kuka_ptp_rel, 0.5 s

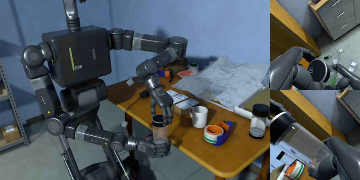R joints 15 -2 -45 67 18 10 80, 467 167 74, 21 98 -4, 98 -21 0, 22, tips 15 24 122, 21 66 123, 4 57 124, -12 61 121, -27 86 110. L joints 79 44 -90 119 43 -78 81, 461 135 197, 0 -3 -100, -100 -1 0, 58, tips 16 -9 125, 23 -82 125, 6 -81 125, -10 -43 56, -22 -42 51. Torso joints 342. Camera 1086 -403 725, -75 51 -42, 58 81 -7

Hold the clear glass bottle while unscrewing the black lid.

R: PTP_REL {A1 0.00, A2 -0.11, A3 0.02, A4 -0.09, A5 -0.02, A6 -0.01, A7 -0.09}
R: GRIP(7.1)
L: PTP_REL {A1 3.84, A2 -17.07, A3 -2.88, A4 -15.51, A5 15.11, A6 -29.62, A7 49.84}
L: GRIP(42.3)
L: SET_thumb({thumb_x -1.7, thumb_y 0.7, thumb_z 0.8})
L: SET_middle({middle_x -0.2, middle_y 1.0, middle_z 0.4})
